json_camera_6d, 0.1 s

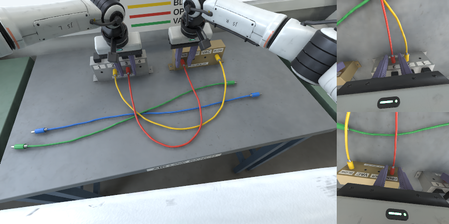R 59 -196 650, -5 32 95, -98 18 -12, 36. L -155 -156 626, -5 32 95, -98 17 -11, 36. Base. Head -7 57. Camera 499, 0 -54 -84
{"right": {"position": [0.059, -0.196, 0.650], "rotation": [0.206, 0.931, -0.300, -0.977, 0.179, -0.116], "gripper": 0.036}, "left": {"position": [-0.155, -0.156, 0.626], "rotation": [0.198, 0.933, -0.301, -0.979, 0.171, -0.113], "gripper": 0.036}, "base": [0.000, 0.000, 0.000], "head": [-0.120, 1.000]}

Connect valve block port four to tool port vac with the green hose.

{"right": {"position": [0.060, -0.196, 0.650], "rotation": [0.205, 0.931, -0.302, -0.977, 0.178, -0.116], "gripper": 0.036}, "left": {"position": [-0.155, -0.156, 0.625], "rotation": [0.199, 0.932, -0.303, -0.979, 0.172, -0.114], "gripper": 0.036}, "base": [0.000, 0.000, 0.000], "head": [-0.119, 0.998]}
